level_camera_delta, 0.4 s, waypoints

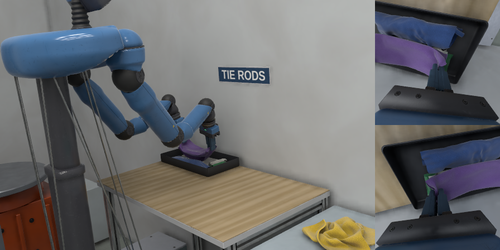R 64 576 2062, 4 97 25, -63 -17 76, 9. L -76 577 2245, 26 97 -2, -57 17 80, 3. Base. Camera 1544, -2 22 98, 100 9 0

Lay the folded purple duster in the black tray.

R515517513497500503495 L516517512497500504498 B500500500
